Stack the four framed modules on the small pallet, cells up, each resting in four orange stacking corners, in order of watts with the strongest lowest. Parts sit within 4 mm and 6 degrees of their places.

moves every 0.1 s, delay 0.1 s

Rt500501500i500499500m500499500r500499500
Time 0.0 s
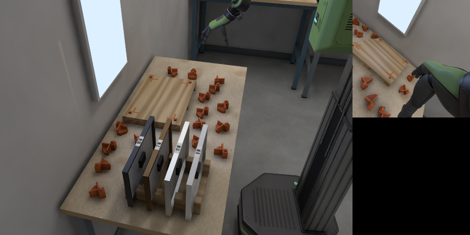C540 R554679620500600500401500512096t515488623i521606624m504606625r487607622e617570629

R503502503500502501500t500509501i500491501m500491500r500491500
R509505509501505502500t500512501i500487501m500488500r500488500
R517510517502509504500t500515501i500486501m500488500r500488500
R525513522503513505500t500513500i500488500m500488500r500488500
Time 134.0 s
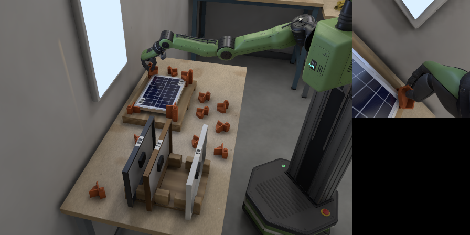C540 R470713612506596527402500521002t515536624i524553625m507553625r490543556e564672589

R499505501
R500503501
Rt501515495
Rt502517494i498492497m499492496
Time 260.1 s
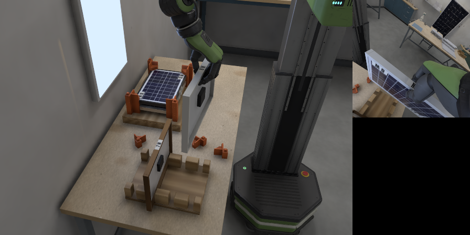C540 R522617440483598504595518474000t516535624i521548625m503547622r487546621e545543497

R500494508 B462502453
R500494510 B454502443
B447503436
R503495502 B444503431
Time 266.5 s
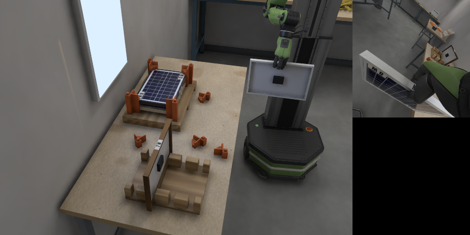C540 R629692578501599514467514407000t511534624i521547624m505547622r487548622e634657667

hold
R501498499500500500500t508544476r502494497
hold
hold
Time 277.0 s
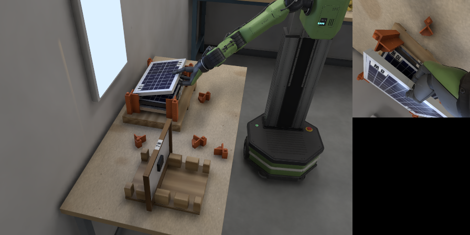C540 R503698571402509515509600500000t515534624i521548625m505547621r487547622e579681622

R497500498499504495500t500499500i500501500m500502500r500502500
R497499498499504495500t500499499i498501499m500503500r500503500
R498497498499503496500t500498499i499504500m500504500r499505500
R499497498499502497500t500494500i500514501m500510502r500509500
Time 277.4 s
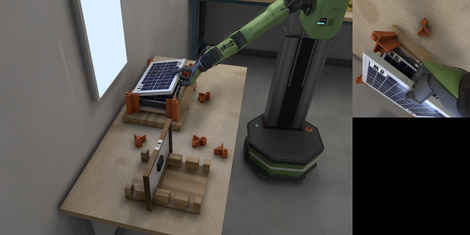C540 R502698571403515520515599498003t515532624i522551625m504549622r487549622e579679618

Rt500487501i500522500m500521503r498525500
Rt500481501i500526498m501527502r501533499
Rt500477500i499534494m501537498r501538495
Ri498530494m500530498r503520498
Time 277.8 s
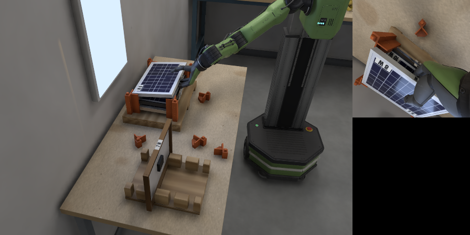C540 R502698570404517522517598497030t515523624i521570626m504566625r486567622e580678616

Rt500491499i498521495m499511500r501507500
Rm499497502r500497502
R502499499500500499500t500497500i500500502m499496502r500497502
R502497498500502496500t500489500i501504503m500507501r500505502
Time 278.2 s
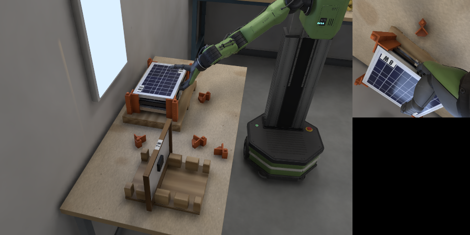C540 R501697570404517522517599497081t515503624i520605619m504594624r487595620e579678616

R503495497499504493500t501485499i501504503m500514500r500511501
R506494496499504493500i501498503r500510501
R509497496499503495500i501498501r500507500
R509498497t500499500i501496502r500502500
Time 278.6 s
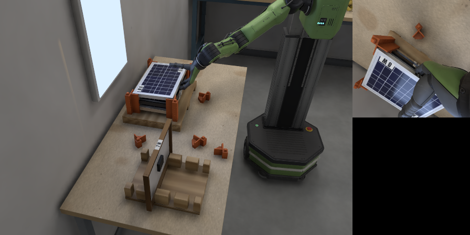C540 R503697569407524526524597496096t515489623i521610622m504605625r487605622e580676612

R510498497i500496502
R515496497500500500500i500495502
R518493496i500495501
R516484497497502501500i500497501
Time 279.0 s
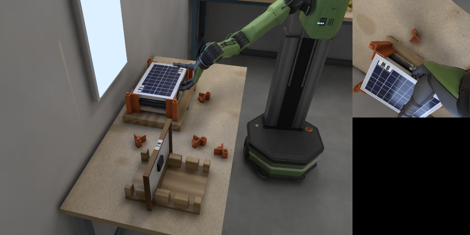C540 R508696568407526527526597495096t515488623i521606624m504607625r487607622e581677611

R513479499494506502500i500502499
R511488502489513504500
R510501503484519506500i500505498
R509508503482522507500
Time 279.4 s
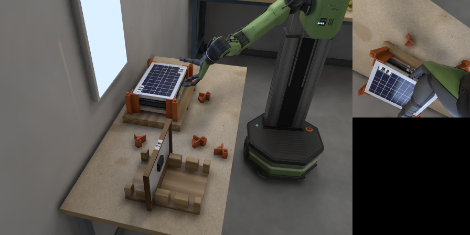C540 R514689567410526534521596483096t515488623i521601626m504606625r487607622e581677611

R509510503481523507500
R509512503481523506500
R509512502481522506500
R509512502481522507500
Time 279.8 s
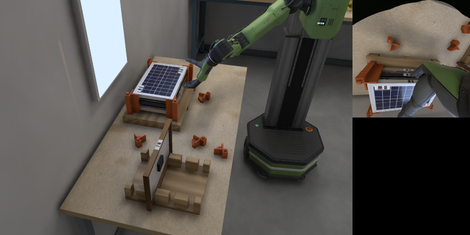C540 R519694570422530556500588453096t515488623i521602626m504606625r487607622e581680613

R509512502481523507500
R508512502481523507500
R507511502481522507500
R507510502481522507500
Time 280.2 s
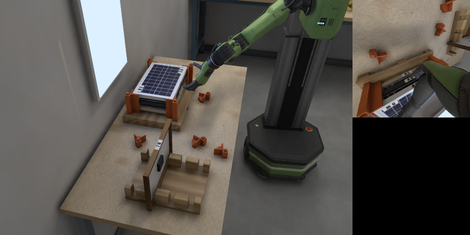C540 R523700571440541569472570434096t515488623i521602626m504606625r487607622e582682616

R507509503481523507500
R507509503481523507500
R507508503481522507500
R507508504482523507500
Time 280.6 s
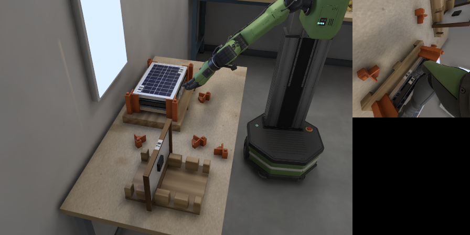C540 R527704573459556572442546432096t515488623i521602626m504606625r487607622e581684620

R507508504482523507500
R508508504482523507500
R509509504481523507500
R509510504481523507500
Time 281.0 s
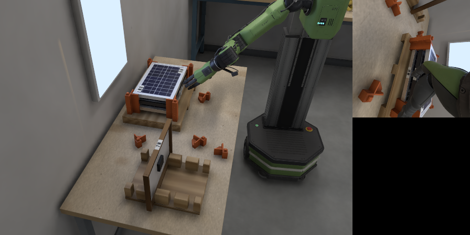C540 R531709574477572565417521447096t515488623i521602626m504606625r487607622e581685624

R508510503481523507500
R508510503482522507500
R508510503482522508500
R508511503482522508500
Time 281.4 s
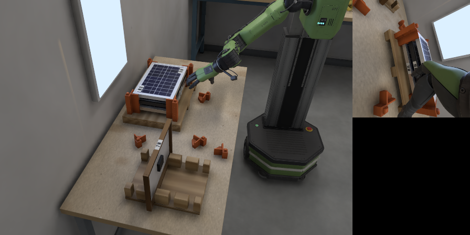C540 R535714575487587548403499476096t515488623i521602626m504606625r487607622e581687628

R508511504483521507500
R507510503485519506500
R505509502487516505500
R503508502491512504500
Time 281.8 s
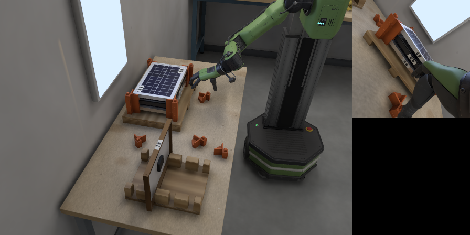C540 R538718576489595530401487506096t515488623i521602626m504606625r487607622e582690631

R502507502494509502500
hold
R501501500
R501500500500500500500
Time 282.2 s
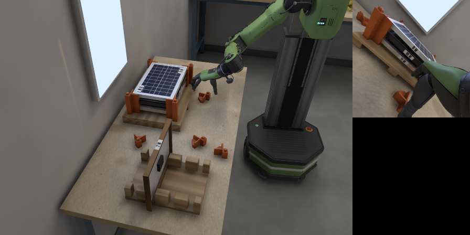C540 R539722576489597520404484524096t515488623i521602626m504606625r487607622e583691632

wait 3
Ri501504499r500492501
Ri502504499m501500500r500459495
Ri502504499m502500500r502436468
Rr503448448
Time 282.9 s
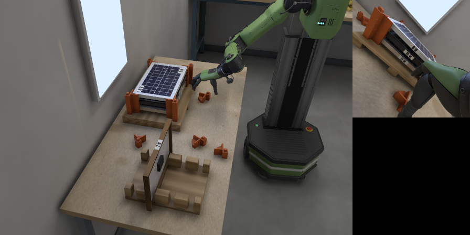C540 R539722576489597520404484525096t515488623i522604625m504606625r487592623e583691632

Ri501501500r503476455
Rr501496478
Rr500499493
Rr500501495
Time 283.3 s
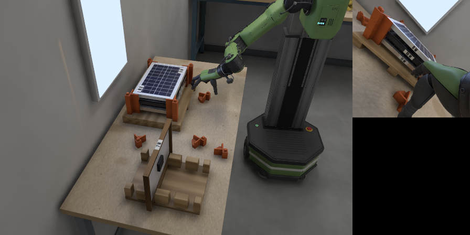C540 R539722576489597520404484525096t515488623i523606624m506606625r490540571e583691632

R500499500
R500495500e500496499
R500488500e500488499
R500480500e500481500
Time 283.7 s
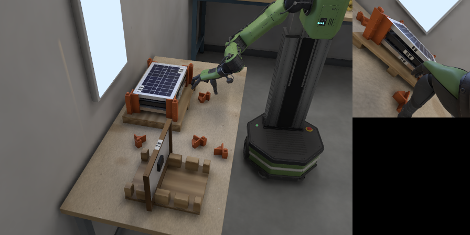C540 R539721576489597520404484525096t515488623i524606624m506606625r490541566e583690632

R500475500e499478499
R501475500e499478499
R501478500e500479500
R500484500e501481501
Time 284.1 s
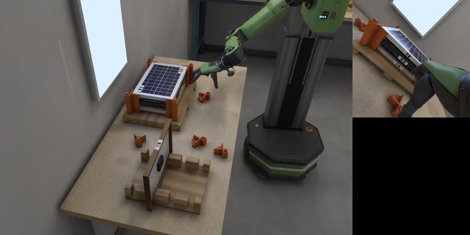C540 R539711576489597520404484525096t515488623i524606624m506606625r490541566e583681632

Re501489501
hold
hold
R500499500
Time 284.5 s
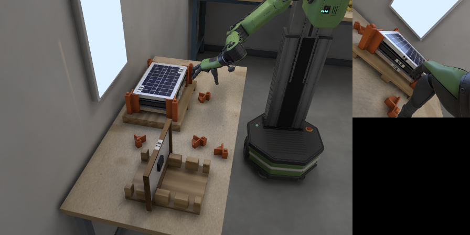C540 R539707576489597520404484525096t515488623i524606624m506606625r490541566e583676632

hold
R500500500t500503501i500494501m500496500
R499508500500503498500t500511501i500485501m500488500
R498518501501506496500t500512501i500486500m500487500
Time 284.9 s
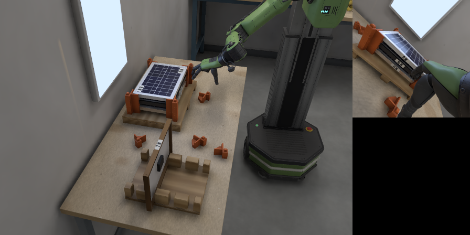C540 R539707576489597520404484524096t515488623i524604625m506605625r490541566e583676632

R498527501502508494500t500512500i500489500m500487500
R498534502502509492500t500511500i500488500m500488500
R499537502502510492500t500512500i500487500m500488500
R499535503501509493500t500513500i500488500m500488500
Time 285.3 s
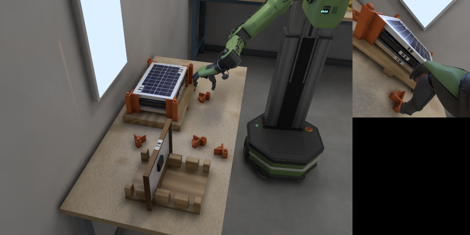C540 R539716577499598522406491533072t515502624i524588625m506591625r490541566e587679627

R500529502500505496500t500511500i500488500m500488500
R500522501499502498500t500510500i500489500m500488500
R500513500t500510500i500495500m500489500
Rt500509500i500496500m500495500
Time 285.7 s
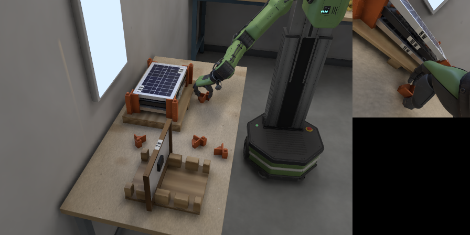C540 R539732578510597523410499543038t515518624i524570625m506573625r490541566e590681622

R500500500t500503500m500497500
Ri500499500m501500500
Rt500507498i500496499m500495499
Rt500503500i500499500m500499500
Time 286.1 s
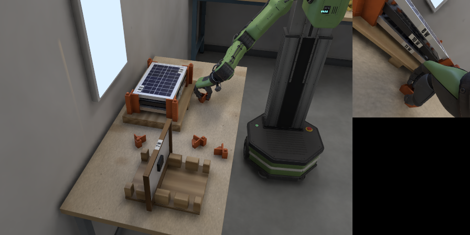C540 R539733577510597522410500543027t515525624i524566625m506567625r490541566e590681622

Rt500506499i500497499m500498499r500500499
R501501501t500502501i500497501m500496501r500499500
R501502502500501500500t500503500r500500501
R501502501500502500500t500502501i500496501r500500501
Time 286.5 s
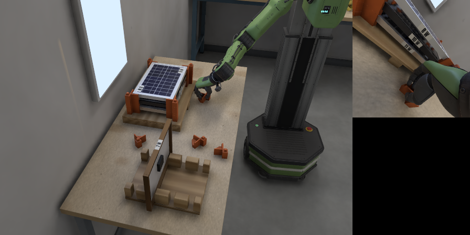C540 R539733578510597522410499544017t515531624i524563625m506563625r490540566e590681623

R500501500t500504500i500494500m500494500
R500502500t500504500i500493499
Rt499505500i500493500m500494500
R501503500t499500500i500494500m500494500
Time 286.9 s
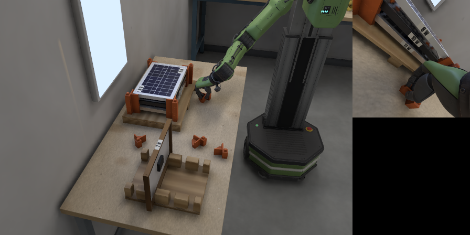C540 R539733578511597522411499545009t515533625i524557626m506557626r490540566e590681622

Rt500502499i500497499m500499499
R500504500t501510497i499497498m500497498r500500499
R500504500t502518494i499495497m500495496r500500497
Rt503522492i498493497m499492496
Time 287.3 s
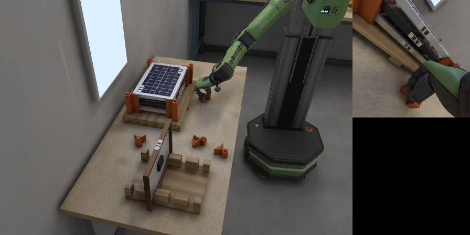C540 R539734578510597522411500545003t515534624i523552625m506553625r490540566e590681622

R500501500r500500497
R500493500501500500500i498492497m499492496r500500497
R500483500r500500497
R496471496501498500500t502513496i499494498m500494497r500500497
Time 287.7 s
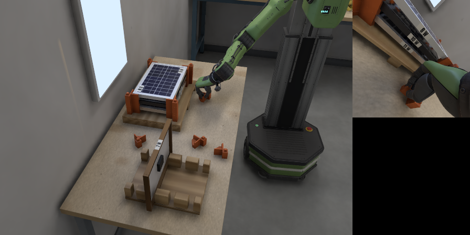C540 R539732578510597523411499545002t515536624i523553625m506553625r490540562e590681622

R492462492501495500500r500500497
R485454488500492500500
R480448485500490499500r500501498
R479445485500489499500
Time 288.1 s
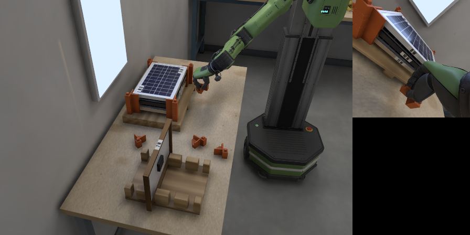C540 R535717575508597524408498539002t515536624i523554625m506553625r490540558e586676621

R481445488499489499500
R484451490499491500500r500501499
R487459492499492500500
R490471494499493500500
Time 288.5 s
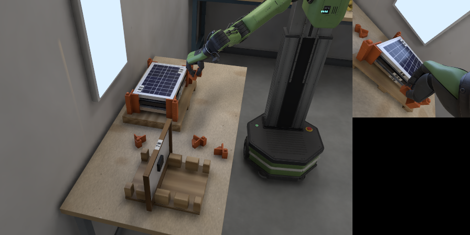C540 R526691569506597524403500522002t515536624i523554625m506553625r490542557e580665616

R492480496499495500500t501513496r499501499
R495490498
R498497499500499500500
hold
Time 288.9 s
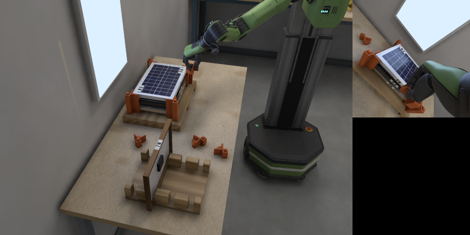C540 R522684567505597523401501516002t515536624i523554625m506553625r489543556e579660614

R501500500
B499500499
B493500490
B481500475
R499498504 B472501462
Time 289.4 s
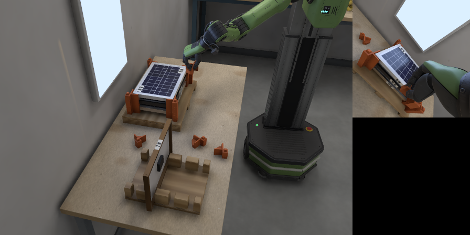C540 R522684569505597524401500517002t515536624i523554625m506553625r489543556e578660616

B471501460
R500498503 B479501471
hold
R502502492
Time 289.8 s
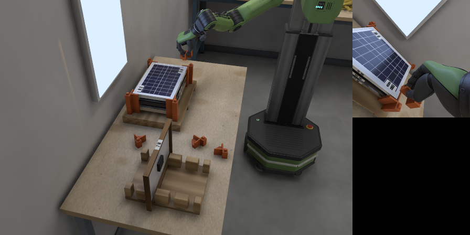C540 R515684602507597522404501527002t515536624i523554625m506553625r489543556e577660640

Rm500493496
hold
hold
hold
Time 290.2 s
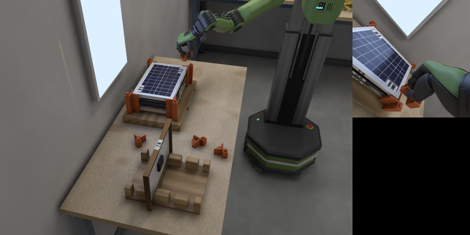C540 R516684599507597523404501527002t515536624i523553625m507553625r489543556e577660640

hold
hold
R500500500
hold
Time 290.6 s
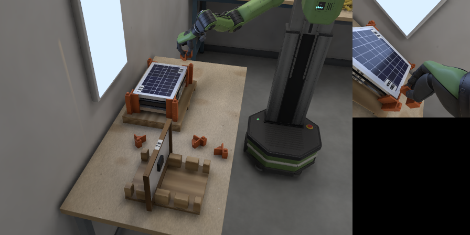C540 R516684599507597523404501527002t515536624i523553625m507553625r489543556e577660640

R502501500500499501500
R507505497500498503500
R509507496500498504500
R506504498500498503500
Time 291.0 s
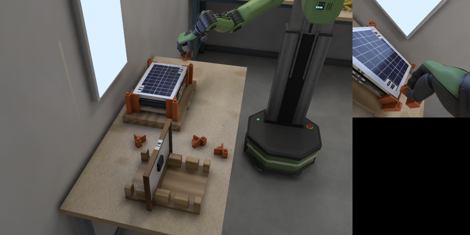C540 R517685599505597523403498526002t515536624i523553625m507553625r489543556e577662641

R502501499
hold
hold
hold
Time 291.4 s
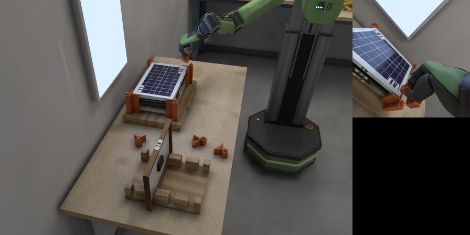C540 R518686599502597523403496524002t515536624i523553625m507553625r489543556e578664642

R501500500
hold
hold
R499508500
R499515500
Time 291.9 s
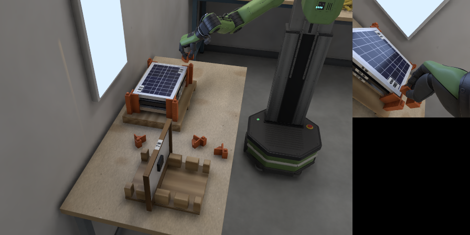C540 R518687598502597523403496524002t515536624i523553625m507553625r489543556e578664642

R499516500
R500513500
R501509501
R501507501
